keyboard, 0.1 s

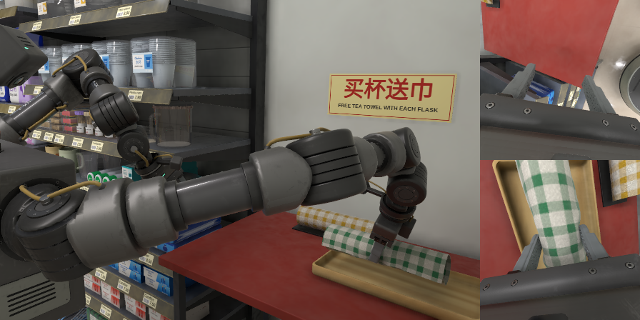R 328 374 824, -1 88 48, 58 -39 72, 60. L -151 319 930, 45 84 29, -54 52 -67, 76. Base. Camera 466, 0 20 98, 100 -1 0

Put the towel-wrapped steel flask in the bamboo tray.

R> d8 f3 s3 x9
